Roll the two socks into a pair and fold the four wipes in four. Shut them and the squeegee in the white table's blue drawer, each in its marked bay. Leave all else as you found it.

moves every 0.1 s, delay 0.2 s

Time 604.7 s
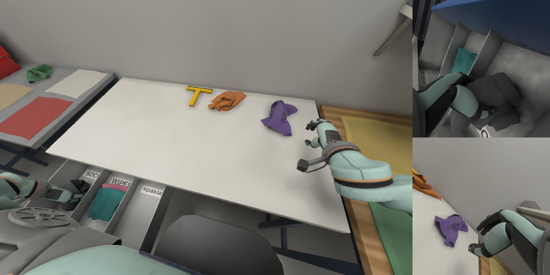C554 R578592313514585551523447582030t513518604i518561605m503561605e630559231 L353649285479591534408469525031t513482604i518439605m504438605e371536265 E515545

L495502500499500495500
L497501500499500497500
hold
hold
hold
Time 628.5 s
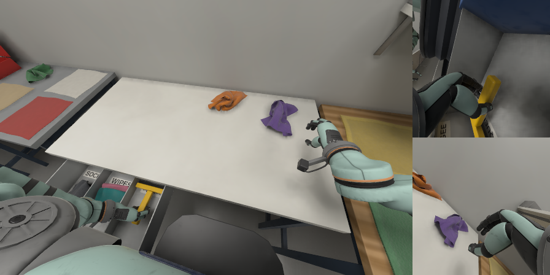C555 R578592313514585551523447582030t513518604i518561605m503561605e629559230 L428649269507592538404496527020t514476604i518443605m503443605e373542275 E515545

L500501499
L500506499
Re500500500 L500510499e501512504
L500510499e500512501
L500507499t501478492i500516495
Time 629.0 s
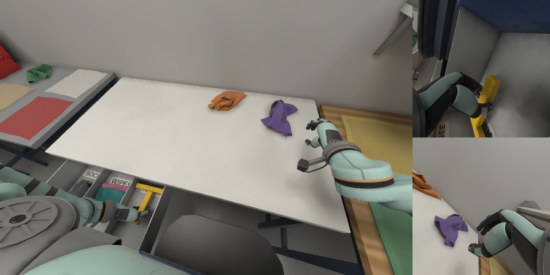C554 R578592313514585551523447582030t513518604i518561605m503561605e629559231 L428650269507592538404496527021t514476604i517443605m503443605e374543276 E515545

Lt501480493i500515495
L500500499
L500499499
hold
Lt502476491i499517494m500507497
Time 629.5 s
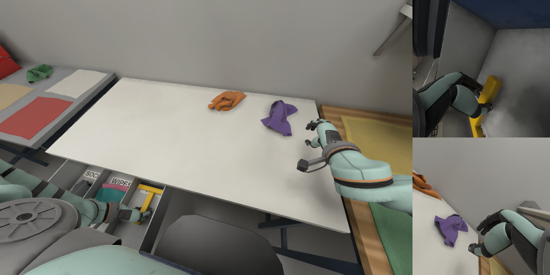C554 R578592313514585551523447582030t513518604i518561605m503561605e629559231 L428654269507592538404496527021t514476604i518443605m503443605e374547277 E515545

Lt502475490
Lm500508497
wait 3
Lt501480493i500514495m501506498
Lt501484495i500512497m501505499
Lt500492498i500506499m500502499
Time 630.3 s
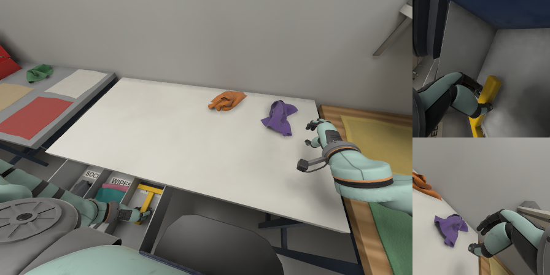C554 R578592313514585551523447582030t513518604i518561605m503561605e629559231 L428654269507592538404496527020t513476604i517443605m503443605e374547277 E515545

Lt500499500i499500500m499500500
Lt500501500i500499500m499500500
Lt500501500i500499500m500499500
Lt500501500i500498500m500498500
Lt500501500m500498500
hold
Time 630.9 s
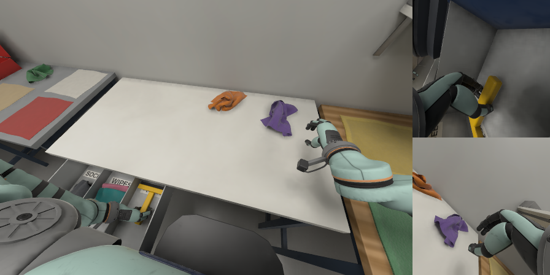C554 R578592313514585551523447582030t513518604i518561605m503561605e629559231 L428654269507592538404496527025t513478605i517441605m503441605e374547277 E515545

Lt500503500m500500499
Lt500505500i500497500m500498500
hold
Lm501497501
Lt500502500
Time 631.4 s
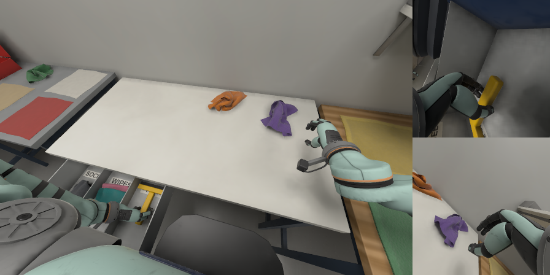C554 R578592313514585551523447582030t513518604i518561605m503561605e629559231 L428654269507592538404496527031t513482605i517438605m503439605e374547276 E515545

Lt500504500i500497500m500496500
Lm500497500
hold
hold
Lt500503500i500497500m500497500
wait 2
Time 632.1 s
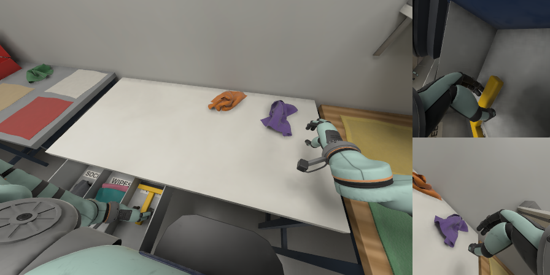C554 R578592313514585551523447582030t513518604i518561605m503561605e629559231 L428654269507592538404496527040t513487604i517434605m503434605e374547276 E515545

hold
Lt500502500i500499500m500499500
Lm500499500
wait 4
L500489499
L500478499
L499470498
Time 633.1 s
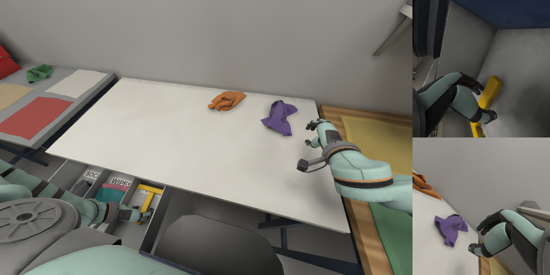C554 R578592313514585551523447582030t513518604i518561605m503561605e629559231 L428654269507592538404496527047t513491605i517431605m503431605e374547276 E515545

L497466498500499499500
L492467499499498499500
L485471502497497499500
L475475504497496499500
L467477505496496499500
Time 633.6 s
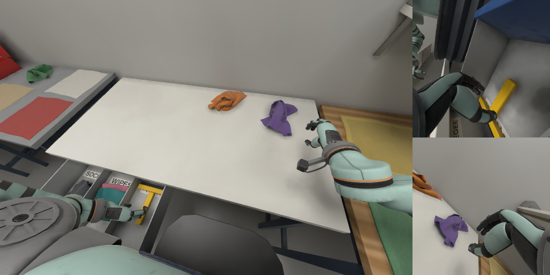C554 R578592313514585551523447582030t513518604i518561605m503561605e629559231 L426639269507592538403497525047t513491605i517431605m503431605e371530264 E515545

L464477505496497499500
L465476506496497500500
L470473507495495499500
L475471509494494498500
L478470511494494497500
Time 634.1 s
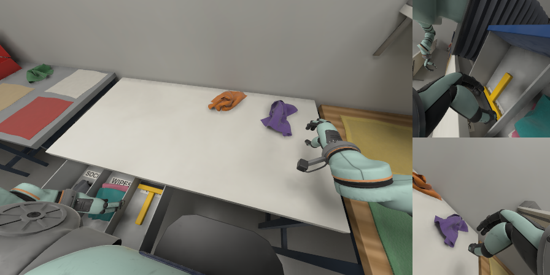C554 R578592313514585551523447582030t513518604i518561605m503561605e629559231 L410626272506595532402500519047t513491605i517431605m503431605e376513253 E515545

L481469514494493497500
L483468516495493497500
L485468517495494497500
L489474514496495497500
L494481510497496498500
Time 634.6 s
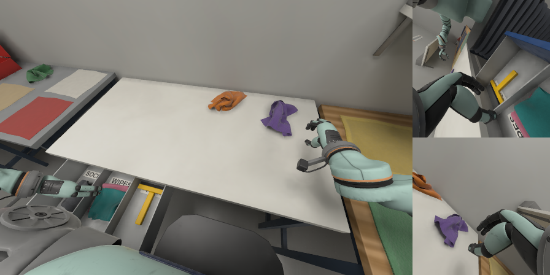C554 R578592313514585551523447582030t513518604i518561605m503561605e629559231 L398610279507597522400505507047t513491605i517431605m503431605e384500250 E515545

L497489506
hold
hold
hold
L501499500
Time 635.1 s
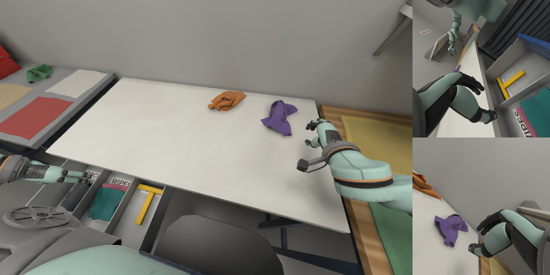C554 R578592313514585551523447582030t513518604i518561605m503561605e629559231 L395602284508598517400508501047t513491605i517431605m503431605e387497250 E515545

L504502503502502499500
L510506510504507498500
L517510519507511497500e490514513
L526513528511515496500
L536515536515517495500
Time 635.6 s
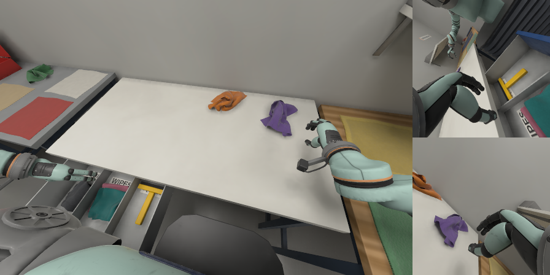C554 R578592313514585551523447582030t513518604i518561605m503561605e629559231 L398604288512597521401510509047t513491605i517431605m503431605e385499251 E515545

L545515544518517495500
L554513551520514494500
L562510557520507493500
L567507562516496492500
L568504563509484491500
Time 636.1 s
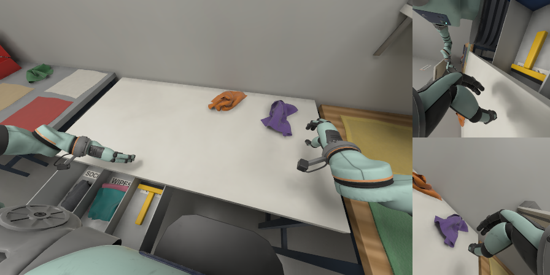C554 R578592313514585551523447582030t513518604i518561605m503561605e629559231 L423612312530585543409512540047t513491605i517431605m503431605e376516261 E515545

L567501560501475490500
L565498554495471489500
L565495546490469488500
L566492537487470487500
L568489528485471487500e537540541
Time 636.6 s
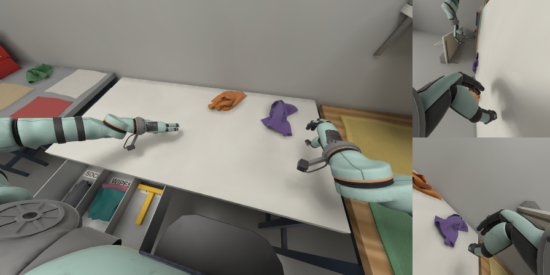C555 R578592313514585551523447582030t513518604i518561605m503561605e629559230 L459614345525578557404527504047t513491605i517431605m503431605e376545280 E515545

L568486518484473487500e545532541
L567482509485475488500e549527537
L564481500486477490500e552522533
L560479492487480491500e554516529
L554478486489483493500e553510524
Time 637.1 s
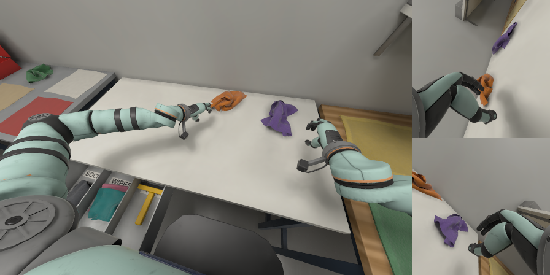C554 R578592312514585551523447582030t513518604i518561605m503561605e629559230 L495609356518589543424540449047t513491605i517431605m503431605e397565302 E515545

L547478483491486495500e550505519
L540479482493489496500e546502514
L533481482496491497500e540501510
L526484483497493498500e533499507
L519487485498495498500e526499505
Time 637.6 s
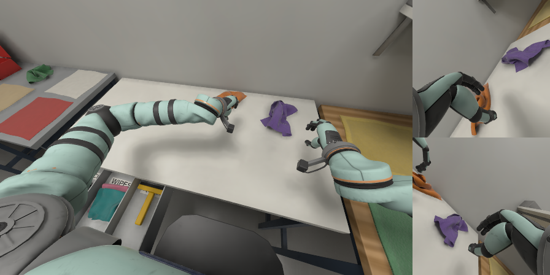C554 R578592312514585551523447582030t513518604i518561605m503561605e629559230 L522598348517594530446535424047t513491605i517431605m503431605e424569314 E515545

L512490489499496499500e518499503
L506494494
hold
hold
hold
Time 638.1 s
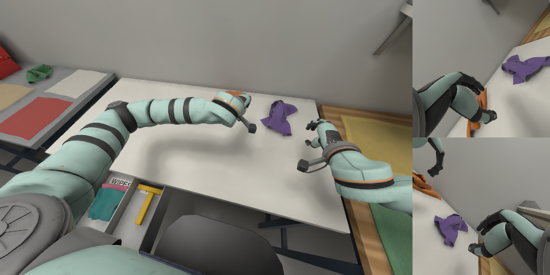C554 R577592312514585551523447582030t513518604i518561605m503561605e629559230 L530593342517594529452534419047t513491605i517431605m503431605e437569316 E515545

hold
hold
L498498500
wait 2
R499499501 L499499499t500499500m500501500
R500500507498499500500 L500500500
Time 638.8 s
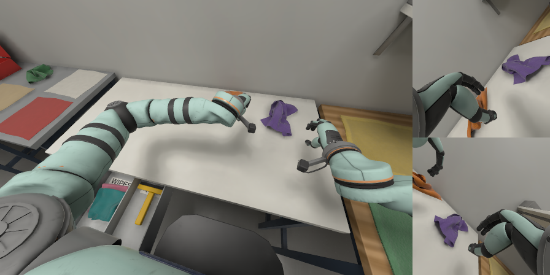C554 R578592312514585551523447582030t513518604i518561605m503561605e629559230 L530593342517594529452534419047t513491605i517431605m503431605e437569316 E515545

R502502515496499501500t500499500 L502501501499501500500t500497500i500502500m500502500
R504505522494498501500 L505503502498501501500t500494500i500504500
R504508526492497501500i500501500m500501500 L506504504498501501500t500498500i500502500m500502500
R504510527491497502500 L507504504498501501500t500495500i500503500m500502500
R503512525491498502500t500499500 L507504503498502501500t501487498i500509499m500506499
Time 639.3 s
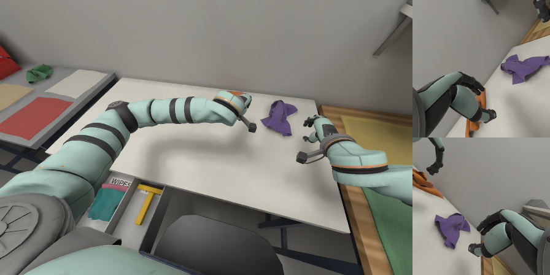C554 R579594319512588546522452585031t512518604i518561605m503561605e628558233 L531594343516595528451532419043t513488605i517433605m503432605e438569316 E515545

R503513522492498502500e494499517 L507505504498502501500t500499500i500501500m500501500
R503513520492497502500i500501500m500501500 L507505504498501501500t500492498i500506499m500504499
R502514517492497502500 L508505504498501501500t499503500i501500500m500502500
R502516515492497501500 L508505505498501501500t500501500i500501500
R501517512492497501500 L508505505497502502500t500501500m500499500
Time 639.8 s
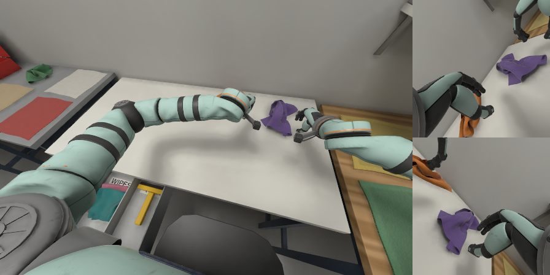C555 R581602332506595531519468593033t512517604i518562605m503562605e625558242 L535598345515596523449528419031t513481604i517438605m503436605e442569316 E515545

R501518510492498501500 L509506505497502502500t500494500i500504500m500501500
R501521509492498501500 L509506505497502502500t500500501i500501500m500500501
R501523507492498501500 L509506505497502502500t500496500i500503500m500502500
R500518504494498501500 L507505504497502501500t500504500i500498500m500501500
R499512501496499501500 L505503502498501501500t500503500
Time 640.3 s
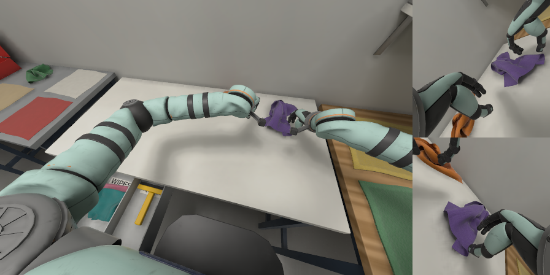C555 R582613338502599515514484598033t512517604i518563605m503563605e621560249 L541602348512598518445521419026t513478604i518442605m503438605e448568316 E515545

R499505500 L502500501
R499502499
Rt501499500
hold
Rt502498501
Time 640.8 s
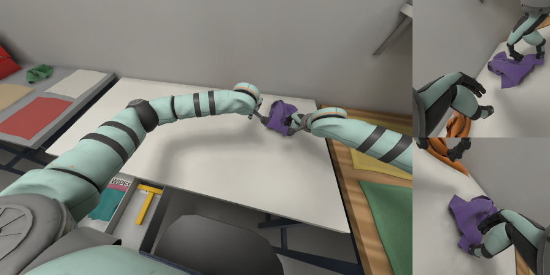C554 R582619340501600509513491599033t512517604i518563605m503563605e619562252 L544604350510598514443517420029t513481604i518440605m503439605e451568316 E515545

hold
Rt502502500i500498500m500499500
Rt502509498i500494499m500497499
Rt502515497i500490498m501494499
hold
Rt501505500i500496500m500497500
Rt500499501m500498500
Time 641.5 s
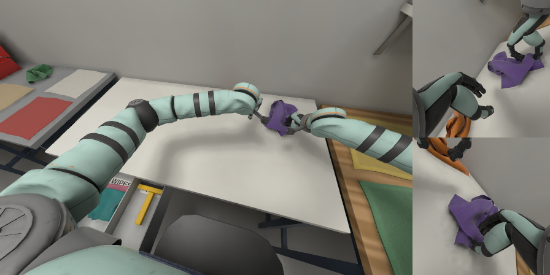C555 R582619340501600508513492599017t513527602i518555604m504559604e619562252 L544604350510598514443517419029t513481604i518440605m503439605e451568316 E515545

Rt499496502i500501501
Rt499495502
hold
R500500499t500494502i500502501m500501501 L499499499
Rt500491502i500504501m500503501
Ri500504501
Rt499490501i500503500
Rt499489501
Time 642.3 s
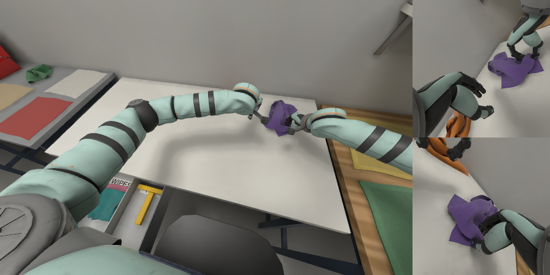C555 R582619340501600509513491599016t513528603i518556605m504557605e619562252 L543604350510598514443517419029t513481604i518440605m503439605e451568316 E515545

Rt499489501
Rt499490502
Rt500498501i500498500m500499500
Rt501507499i500494499m500497499
Rt501514497i500490498m500495499
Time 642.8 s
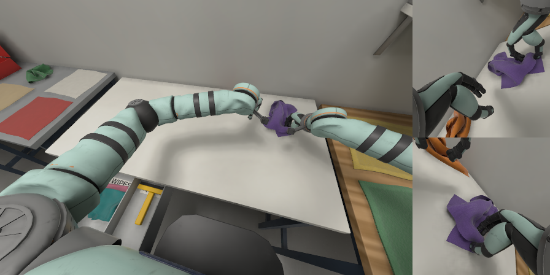C555 R582619340501600509513491599025t513521604i518559605m504559605e619562252 L544604350510598514443517419029t513481604i518440605m503439605e451568316 E515545

Rt502516496i500490497m500495499
Rt501512497i500492498m500495499
Rt501508498i500494498m500495499
Ri500495499
Rt500503500i499497500
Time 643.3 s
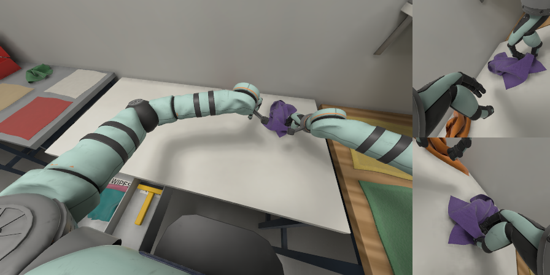C555 R582620340501600509513491599003t514535601i518548603m504553604e619562251 L543604350510598514443517419029t513481604i518440605m503439605e451568316 E515545

Rt500506498i499494498m500497499
Rm500496499
R499500499t501508497i500492497m500496499
hold
hold
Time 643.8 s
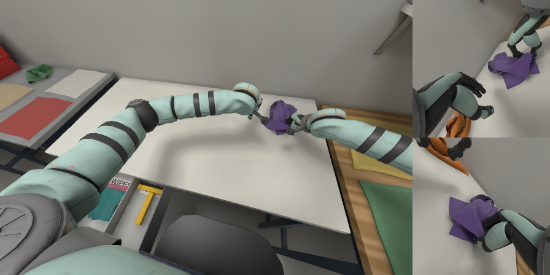C555 R582620340501600509513491599001t514536602i517548604m504550604e619562251 L543604350510598514443517419029t513481604i518440605m503439605e451568316 E515545

Rm500496499
hold
Rt500509496
hold
Ri499491497
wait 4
Rt502519491i500485493m500493497
Rt504527483i499479489m501490495
Rt503522488i499482492m501492497
Rt501517492i498486494m500494498
R499499499t501515493i499487495m499495498
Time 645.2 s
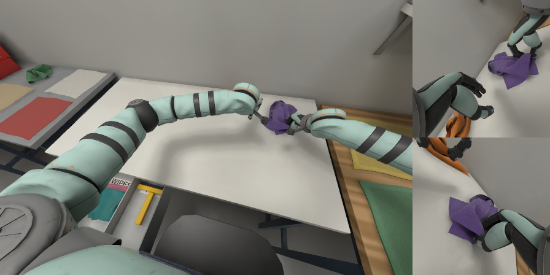C555 R582620340501600509513491599000t515536602i519548604m504548604e619562251 L543604350510598514443517419029t513481604i518440605m503439605e451568316 E515545

Rt500506498i500493498m499500500
Rt499495502i499501500m500504501
Rt498491502i499504500m500505501
Rt498490502i500505501m500505501
Rt498490502m500502501
Rt499488502i500504500m500503500
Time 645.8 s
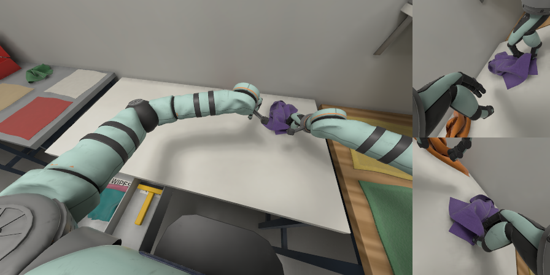C555 R582619340501600509513491599004t514533603i517549604m503550605e619562251 L543604350510598514443517419029t513481604i518440605m503439605e451568316 E515545

Rt499488502i500502500
R500500499t499489502
Rt500490501
Rt500489501i500503500m500503500
R499501499
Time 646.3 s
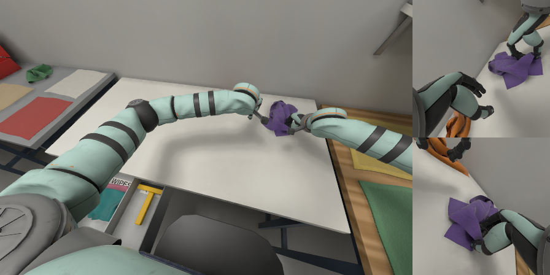C555 R582619340501600509513491599018t512524604i518554605m503554605e619562251 L544604350510598514443517419029t513481604i518440605m503439605e451568316 E515545

hold
hold
Rt501493500i500501500m500501500
R500501499i500501500
hold
Rt501496500
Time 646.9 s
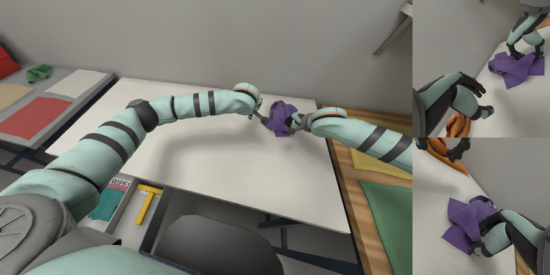C555 R582619340501600509513491599027t512518605i518557605m503558605e619562252 L544604350510598514443517419029t513481604i518440605m503439605e451568316 E515545

Rt501497501
Rt500498501
Rt500499501
Rt500500501
R499501499
R500498499500498500500i500501500m500501500 L500499500
R502493499501496502500t501500500 L502500500
R503486498502494504500i500502500m500502500 L504502499499500500500t500498500
R505481497502492506500t500501499 L507503499t501494499i500503499m500502499
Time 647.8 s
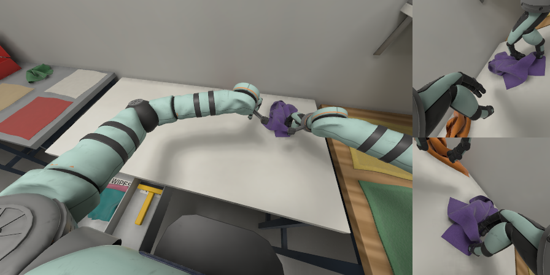C555 R582619340500600508512492599029t513517605i518558605m503558605e620561251 L544604350510598514443517419029t513481604i518440605m503439605e451568316 E515545

R505481497502491506500 L509504499499501500500t500498500i500501500m500501500
R506484497501491505500 L510505500498501500500t500502500
R506487497501492503500 L512506500496501499500i500499501
R506489495502493502500e504489494 L513506501495502498500
R505490493502493502500e504490493 L515507501495502498500
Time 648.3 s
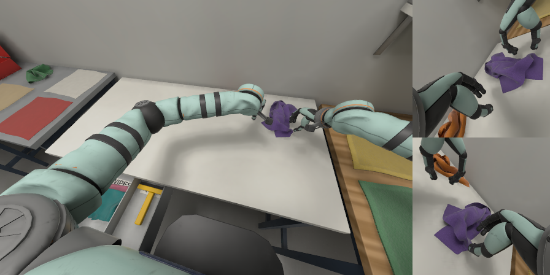C555 R585611339490599510498490599030t513518604i518560605m503560605e623556246 L548607350510599512443515420026t513479604i518441605m503440605e456569315 E515545

R505492492501493502500 L518507500496502498500
R505494493501494502500 L516506500496502498500
R503496495501496501500 L512504500
R501498496500497500500 L507502500499501499500
R499498498500499500500 L502500499499500499500
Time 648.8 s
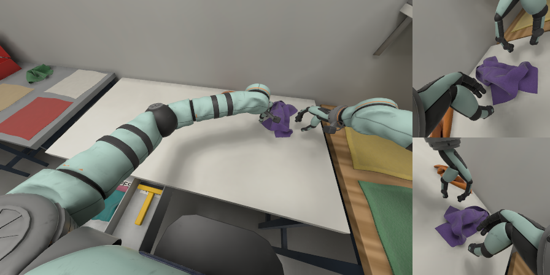C554 R588607336484598511486486598030t513518604i518560605m503560605e626551241 L557612351513599502440509421029t513481604i518440605m503440605e465569312 E515545

L499499499
hold
hold
L499501499501498501500
R499499499 L500503500501496503500
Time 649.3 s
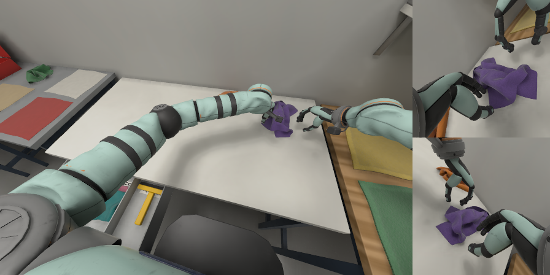C555 R589607335484598511484486598030t513518604i518560605m503560605e626551240 L560613351514599500440509421029t513481604i518440605m503440605e467569311 E515545

L501505500501494505500
L501507500502493505500
L502507499502493505500
L502507499501494505500
L503506498501496503500
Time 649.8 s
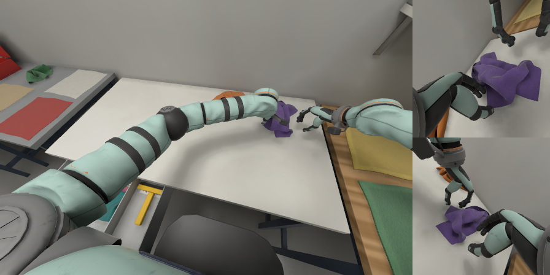C555 R589607335484598511484486598030t513518604i518560605m503560605e626551240 L560617351506600503447506415029t513481604i518440605m503440605e472569309 E515545

L504505497
L503503497
L502503498t501500501
L502503499t503500501
hold
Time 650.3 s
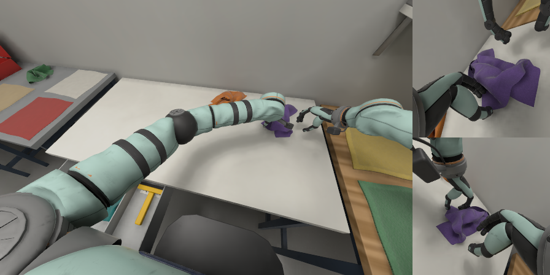C554 R589607335484598512484486598030t513518604i518560605m503560605e626551241 L563619351502600505451505413028t510481604i518440605m503440605e479569307 E515545

Lt505500501
Lt506499501
Lt507499501
Lt506498500i500501500m500502500
Lt504493499i500505499
Lt504487497i500508498m500503499
Lt504485497i500509498m500504499
